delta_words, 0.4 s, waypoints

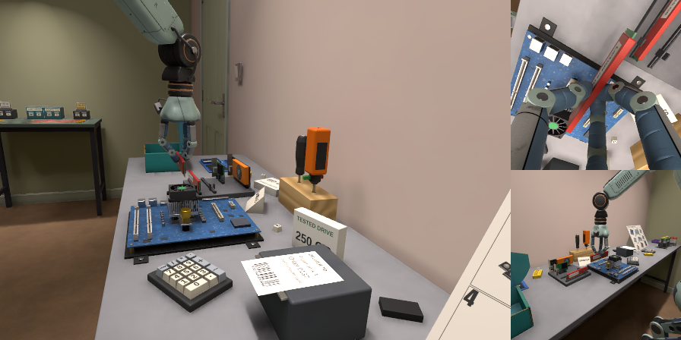R -180 168 764, -1 100 0, 93 1 36, 1, tips 0 -11 146, 5 5 145, -5 5 146. Base. Camera 303, 1 25 97, 100 -4 0

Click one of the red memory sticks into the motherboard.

R left 20 down 10 near 90 tipnear 1 ccw 2 open 37t500530479i468479468m532479466 B499500500
